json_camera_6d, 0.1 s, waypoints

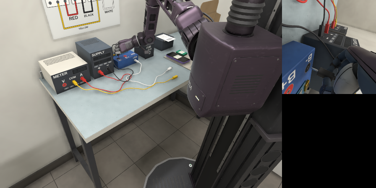R -138 -238 1021, -70 6 71, -61 46 -64, 3, tips 15 27 90, 16 49 92, 6 38 53, -9 36 47, -18 35 42. Base. Camera 1322, 2 -78 -62
{"arm": {"position": [-0.138, -0.238, 1.021], "rotation": [0.367, 0.884, 0.291, -0.609, 0.464, -0.643], "gripper": 0.003, "thumb": [0.015, 0.027, 0.090], "index": [0.016, 0.049, 0.092], "middle": [0.006, 0.038, 0.053], "ring": [-0.009, 0.036, 0.047], "little": [-0.018, 0.035, 0.042]}, "base": [0.000, 0.000, 0.000]}

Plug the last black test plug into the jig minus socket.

{"arm": {"position": [-0.138, -0.234, 1.026], "rotation": [0.367, 0.884, 0.290, -0.610, 0.464, -0.643], "gripper": 0.000, "thumb": [0.015, 0.032, 0.089], "index": [0.016, 0.044, 0.090], "middle": [0.006, 0.037, 0.053], "ring": [-0.008, 0.034, 0.048], "little": [-0.018, 0.034, 0.043]}, "base": [0.000, 0.000, 0.000]}
